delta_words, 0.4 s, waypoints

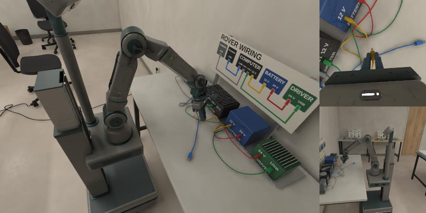R 271 645 631, 32 92 -22, -56 -1 -83, 12. Base. Camera 1540, 3 67 74, 100 -4 0

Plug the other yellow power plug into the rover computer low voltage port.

R right 31 down 6 away 57 ccw 34 close 12 B500500500
